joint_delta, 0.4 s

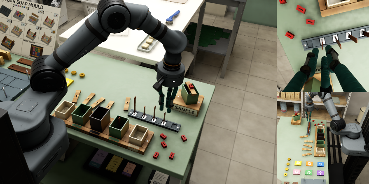R joints -9 60 42 86 -16 61 -99, 481 -304 95, 0 1 -100, -52 86 1, 21. Torso joints 790. Base. Camera -326 -527 847, 71 31 -63, 42 -91 3

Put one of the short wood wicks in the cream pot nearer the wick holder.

R493509504507508479503501
